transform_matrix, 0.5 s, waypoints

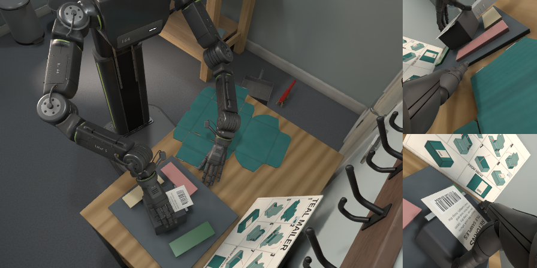R 659 -273 891, -1 0 -100, 100 -7 -1, 81, tips 17 -25 94, 19 117 84, 3 114 90, -11 113 86, -24 98 78. L 619 -18 807, 3 -5 -100, -52 85 -6, 23, tips 47 -87 62, 19 -118 84, -3 -127 87, -15 -120 84, -33 -102 74. Base. Camera 996 -456 1868, -40 39 -83, 62 78 7
right matrix: 0.065 0.998 -0.006 0.659 0.998 -0.065 0.001 -0.273 0.001 -0.006 -1.000 0.891; gripper: 0.081; thumb: 0.017 -0.025 0.094; index: 0.019 0.117 0.084; middle: 0.003 0.114 0.090; ring: -0.011 0.113 0.086; little: -0.024 0.098 0.078
left matrix: -0.855 -0.518 0.026 0.619 -0.519 0.853 -0.052 -0.018 0.004 -0.058 -0.998 0.807; gripper: 0.023; thumb: 0.047 -0.087 0.062; index: 0.019 -0.118 0.084; middle: -0.003 -0.127 0.087; ring: -0.015 -0.120 0.084; little: -0.033 -0.102 0.074
base: 0.000 0.000 0.000

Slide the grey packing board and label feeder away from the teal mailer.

right matrix: 0.065 0.998 -0.002 0.653 0.998 -0.065 0.001 -0.278 0.001 -0.002 -1.000 0.885; gripper: 0.080; thumb: 0.013 -0.022 0.096; index: 0.017 0.103 0.095; middle: 0.003 0.104 0.095; ring: -0.010 0.109 0.089; little: -0.024 0.099 0.077
left matrix: -0.870 -0.492 0.016 0.615 -0.493 0.870 -0.026 -0.025 -0.001 -0.031 -1.000 0.806; gripper: 0.026; thumb: 0.046 -0.087 0.063; index: 0.028 -0.122 0.079; middle: 0.014 -0.130 0.083; ring: -0.015 -0.122 0.081; little: -0.033 -0.101 0.074
